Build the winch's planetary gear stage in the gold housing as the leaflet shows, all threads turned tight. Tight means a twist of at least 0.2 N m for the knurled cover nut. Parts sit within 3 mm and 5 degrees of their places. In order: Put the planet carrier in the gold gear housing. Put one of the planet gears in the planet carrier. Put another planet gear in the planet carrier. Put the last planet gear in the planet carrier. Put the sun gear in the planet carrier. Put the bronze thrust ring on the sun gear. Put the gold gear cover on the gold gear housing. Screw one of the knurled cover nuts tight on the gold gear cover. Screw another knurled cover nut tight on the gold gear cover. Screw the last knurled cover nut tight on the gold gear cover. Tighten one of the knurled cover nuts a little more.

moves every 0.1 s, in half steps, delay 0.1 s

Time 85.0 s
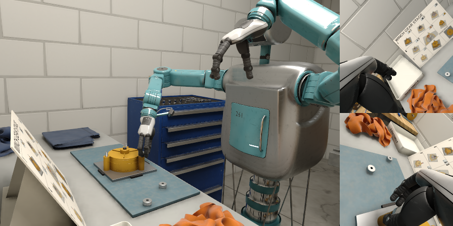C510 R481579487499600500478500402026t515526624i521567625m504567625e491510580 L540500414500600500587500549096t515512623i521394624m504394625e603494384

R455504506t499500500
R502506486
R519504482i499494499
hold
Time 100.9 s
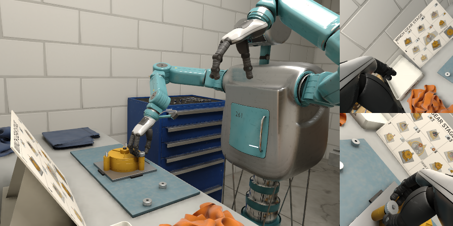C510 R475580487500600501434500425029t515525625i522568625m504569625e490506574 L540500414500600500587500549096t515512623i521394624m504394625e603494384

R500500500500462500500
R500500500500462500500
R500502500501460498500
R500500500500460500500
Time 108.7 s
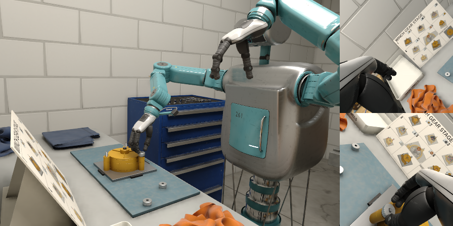C510 R476575486499600499434499425027t511526625i517568625m504566625e490503573 L539500414500600500587500549096t515512623i521394624m504394625e603494384

R553500430500474500500e494496433
R560510418501468498500t502501500i503499500e495504421
R562516414500464500500e498506418
R561526416500464500500t501501500e502510419
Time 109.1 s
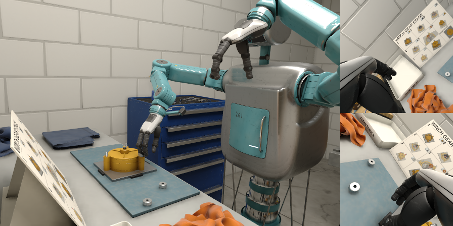C510 R487575470500600500449500414032t514523624i520570626m504570625e489502558 L539500414500600500587500549096t515512623i521394624m504394625e603494384

R555534424500466500500
R540548448500472500500
R522556471500478500500
R508552488
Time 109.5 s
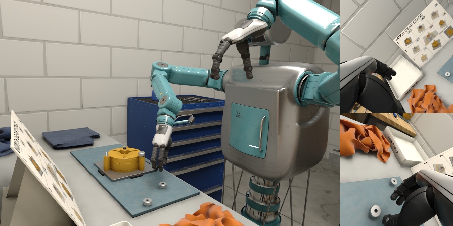C510 R497581457500600500469500405031t515524624i521570625m504570625e490506547 L540500414500600500587500549096t515512623i521394624m504394625e603494384

R502538496498496499500
R499520502
R499508502
R500502500500500500500
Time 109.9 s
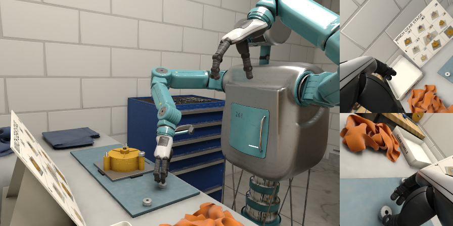C510 R498590456500600500474500403031t515524624i521570625m504570625e490512544 L539500414500600500587500549096t515512623i521394624m504394625e603494384

R500500500
hold
R499506502
R499520502
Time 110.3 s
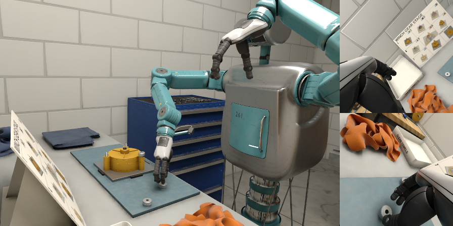C510 R498590456500600500474500403031t515524624i521570625m504570625e490512544 L539500414500600500587500549096t515512623i521394624m504394625e603494384

R500530500
R502526501500498500500
R502516501
hold
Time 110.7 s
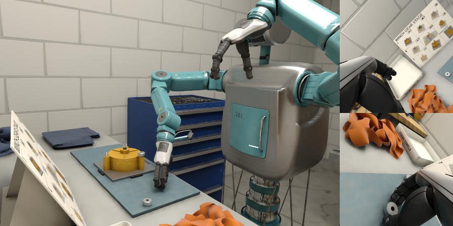C510 R498595456500600500475500403031t515524624i521570625m504570625e490515544 L539500414500600500587500549096t515512623i521394624m504394625e603494384

R498502499
hold
hold
Rt501503500i500497500m500498500
Rt501506500i500495500m500496500
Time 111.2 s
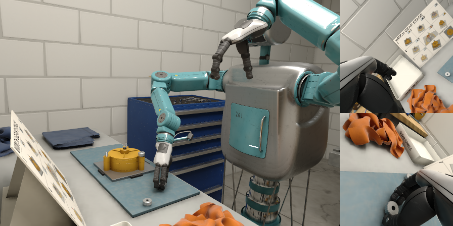C510 R498596456500600500475500403030t515524624i521569625m504570625e490516544 L539500414500600500587500549096t515512623i521394624m504394625e603494384

Ri500495500
Rt500505500i500494500m500496500
Rt499500500i500499500m500496501
Rt500499500m500496501
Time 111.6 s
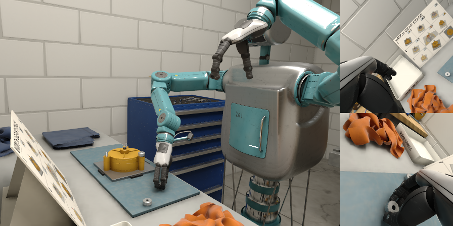C510 R498596456500600500475500403022t515528625i521565626m504565625e490516544 L539500414500600500587500549096t515512623i521394624m504394625e603494384

Rm500498500
Rt501507499i500495499m500500499
Rt501511497i500493498m500499498
Rt500509498i500494499m500499499
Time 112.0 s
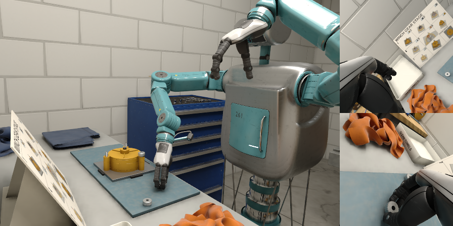C510 R498596456500600500475500403020t515528625i521564626m504564625e490516544 L539500414500600500587500549096t515512623i521394624m504394625e603494384

R500496500t500508498m500498499
R500478500i499494498e499476497
R495456502e497460505
R473440512
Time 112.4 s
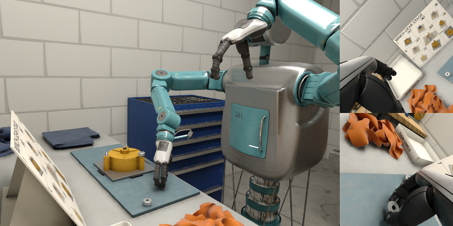C510 R497591456500600500475500403020t515529624i521564625m504564625e490512544 L539500414500600500587500549096t515512623i521394624m504394625e603494384

R448438527
R425450538500498500500
R410464542
R405472544500498500500t501509498i500493499
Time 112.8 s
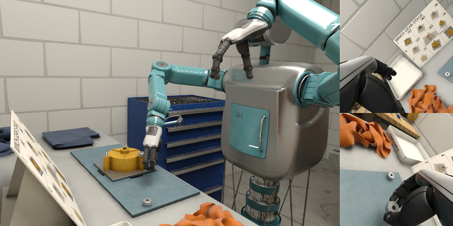C510 R485581462500600500475500403020t515529624i521564625m504564625e489504551 L540500414500600500587500549096t515512623i521394624m504394625e603494384

R404476546t501510497i500493498m500497499
R403474548502498501500t501511497i500492498
R403476548
R406476545500498500500
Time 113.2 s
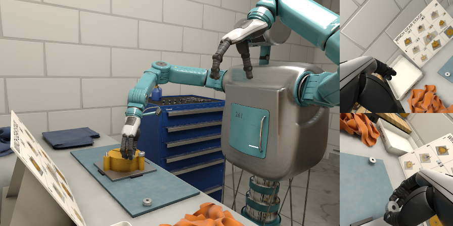C510 R462575473500600500476500403019t515529624i522564626m504564625e488505562 L539500414500600500587500549096t515512623i521394624m504394625e603494384

R410478542500496500500e500518513
R421484538e501512503
R435492531
R457504522
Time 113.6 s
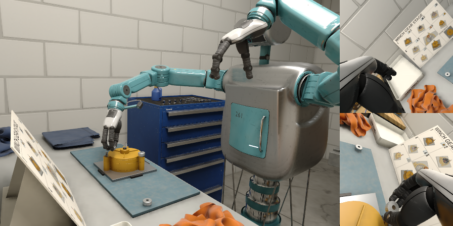C510 R447572481501600500478500402019t515529624i522564626m504564625e488508563 L539500414500600500587500549096t515512623i521394624m504394625e603494384

R477514511
R491512505t500509498i499493498
R497506501t500507498i499494498m501498499
hold
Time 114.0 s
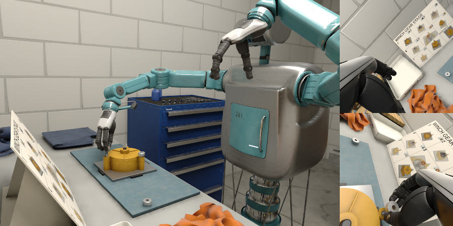C510 R442574484500600500478500402020t515529624i521564626m504564625e488511562 L539500414500600500587500549096t515512623i521394624m504394625e603494384

hold
Rm500498500
R500500500498500499500
R499502502497500497500
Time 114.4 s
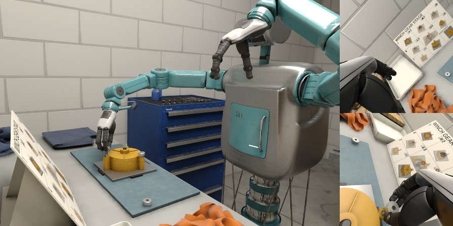C510 R443574483500600500478500402020t515528624i521563625m504564625e488511562 L539500414500600500587500549096t515512623i521394624m504394625e603494384

R499506502
R499508502
R500508500
R500510500
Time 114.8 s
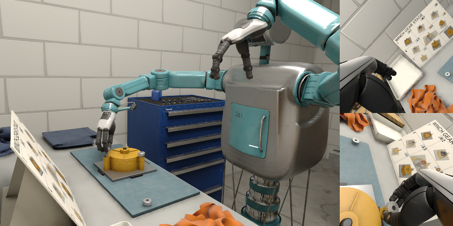C510 R442575484502600499478499402020t515528624i521563625m504564625e488513563 L539500414500600500587500549096t515512623i521394624m504394625e603494384

R500510500
R500510500
R500508500
R500508500
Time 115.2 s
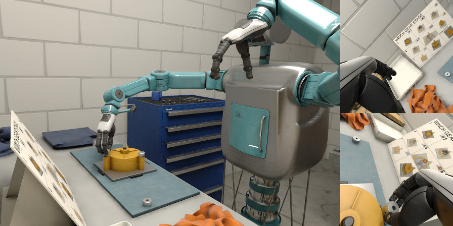C510 R442577484502600499478500402020t515528624i521563625m504564625e488514562 L539500414500600500587500549096t515512623i521394624m504394625e603494384

R500506500t502508499m500498499
hold
hold
hold
R490502498t501506498i500496499
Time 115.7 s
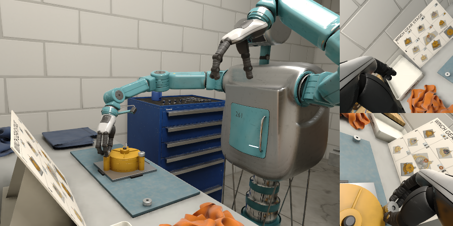C510 R442578484502600499478499402020t515528625i521563625m504564625e488515562 L540500414500600500587500549096t515512623i521394624m504394625e603494384

R478502494501500503500t500502500i500499500m500499500
R470502493502500505500t499500500i500501500m500501500
R476502491t498501500i500502500m500503501
R519502482t499500499i500503500m500504500
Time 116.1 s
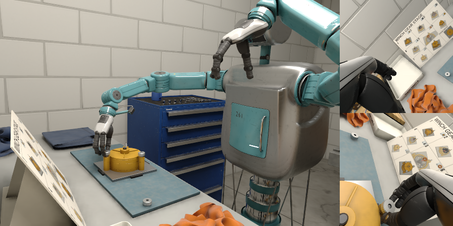C510 R439578483500600500478500402022t516526625i521563625m504563625e488516559 L540500414500600500587500549096t515512623i521394624m504394625e603494384

R560500484t500499499i500503500
R565498503e499472546
R537498526t506505500e500480547
R476502537e501504521
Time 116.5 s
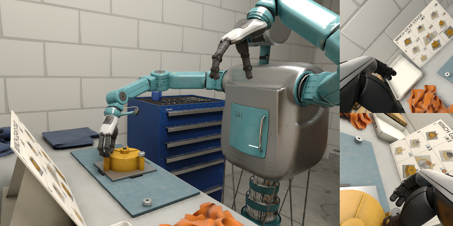C510 R446579482499600500478500402028t514523625i521567625m504567625e488513563 L540500414500600500587500549096t515512623i521394624m504394625e603494384

R432502528t500501500e500522480
R435504503
R470504475
R526500463
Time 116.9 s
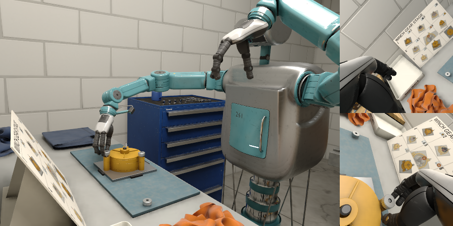C510 R438579486500600500478500402028t515525625i522570626m504568625e488515561 L540500414500600500587500549096t515512623i521394624m504394625e603494384

R563498474
R563500503t503503500
R536500528t505507499
R474500537t502503500
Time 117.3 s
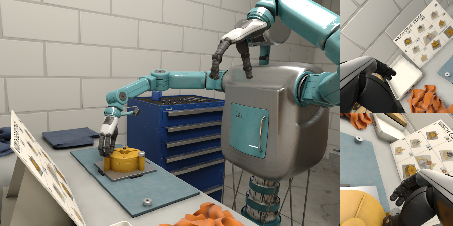C510 R447579482499600500478500402027t514525625i521567625m504567625e488513566 L540500414500600500587500549096t515512623i521394624m504394625e603494384

R430500527
R436504501e499518451
R472504476e499506449
R526500463e499490482
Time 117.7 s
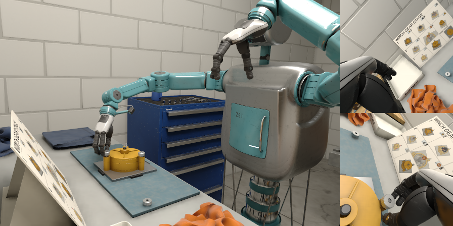C510 R438579486500600500478500402027t515526625i522570626m504568625e488516561 L539500414500600500587500549096t515512623i521394624m504394625e603494384

R563498474e499478522
R563500503e500476544
R535500525t505506499
R474500537t501502499
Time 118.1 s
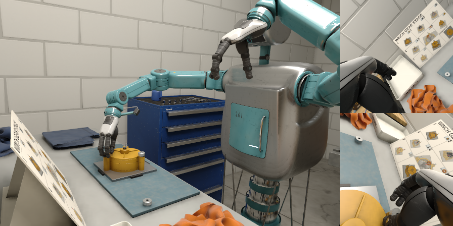C510 R447579483499600500478500402027t515525625i521567625m504567625e488512565 L540500414500600500587500549096t515512623i521394624m504394625e603494384

R432500528
R436502501
R470504475
R526502463
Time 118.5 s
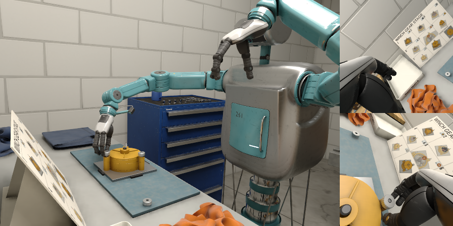C510 R438579486500600500478500402027t515526624i522570626m504568625e488515561 L540500414500600500587500549096t515512623i521394624m504394625e603494384

R563500474e499474522
R563500503t503502500e500470544
R537500526t505507500
R474500537t502503500
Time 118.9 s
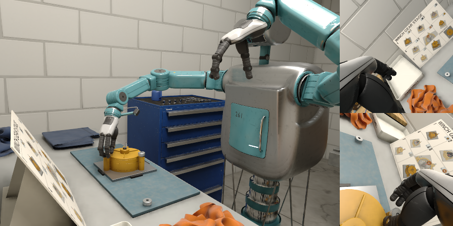C510 R446579482499600500478500402028t514524624i521567625m504567625e488512563 L539500414500600500587500549096t515512623i521394624m504394625e603494384

R430500527t500501500
R436502501
R472504476
R526502463
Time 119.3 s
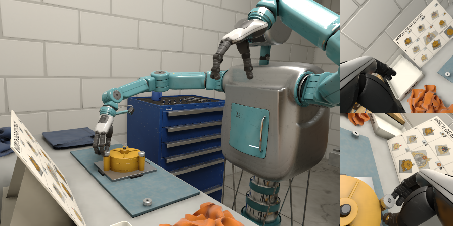C510 R438579486500600500478500402027t515527624i522570626m504568625e488515561 L539500414500600500587500549096t515512623i521394624m504394625e603494384

R563500474e498474519
R563498503e500470544
R537498526t506506499e502480547
R474500537t502503500
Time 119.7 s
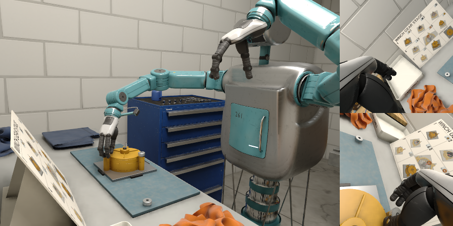C510 R446579482499600500478500402028t513524625i521567625m504567625e488512563 L539500414500600500587500549096t515512623i521394624m504394625e603494384

R430502527t501501500
R436504501
R472504476
R528500464t500499500
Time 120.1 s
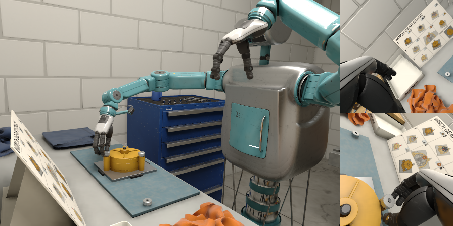C510 R438579486500600500478500402027t515527624i522570626m504568625e488515561 L539500414500600500587500549096t515512623i521394624m504394625e603494384

R563498474
R563500503t503502500e499472541
R535500525t505506499e501480545
R474500537t501503500e501504518
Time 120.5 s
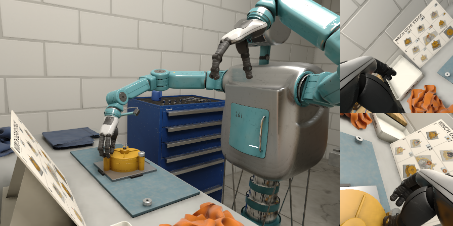C510 R446579482499600500478500402028t514524625i521567625m504567625e488512563 L539500414500600500587500549096t515512623i521394624m504394625e603494384

R430500527t500501500e500524480
R435504503
R472504476
R526500463
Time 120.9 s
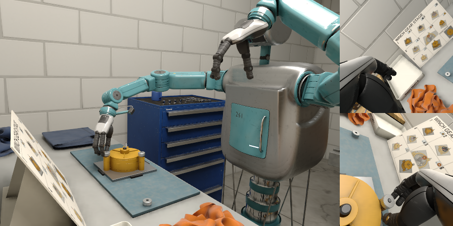C510 R438579486500600500478500402027t515527624i522570626m504568625e488515561 L540500414500600500587500549096t515512623i521394624m504394625e603494384

R563500474
R563500503
R537500526t506506499
R474500537t502503500e501502518
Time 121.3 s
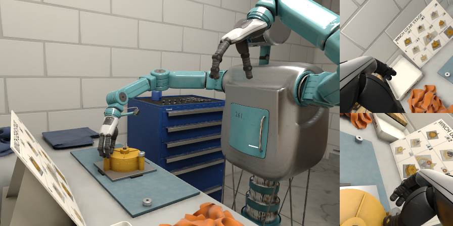C510 R446579482499600500478500402028t514524625i521567625m504567625e488512563 L539500414500600500587500549096t515512623i521394624m504394625e603494384

R435500527t500501500e499518479
R457504507
R502506486t500499500
R519504482i499495499
